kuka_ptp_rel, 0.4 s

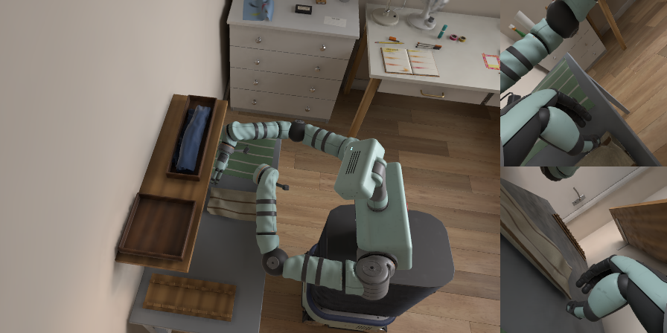R joints 76 51 -31 72 131 -72 -42, 696 -142 840, 25 39 -89, 14 89 43, 23, tips 13 21 105, 18 57 105, 3 57 105. L joints 98 17 -48 87 107 -102 27, 495 -136 840, 0 14 -99, -5 99 14, 22, tips 13 -22 104, 18 -57 105, 4 -57 105. Torso joints 85. Base. Camera 522 623 2111, 3 -55 -83, -99 -11 4

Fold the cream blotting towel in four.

R: PTP_REL {A1 0.03, A2 0.12, A3 -0.01, A4 0.23, A5 -0.01, A6 0.03, A7 0.21}
R: GRIP(23.5)
L: PTP_REL {A1 -0.03, A2 0.18, A3 0.07, A4 0.02, A5 0.14, A6 -0.06, A7 -0.11}
L: GRIP(22.5)
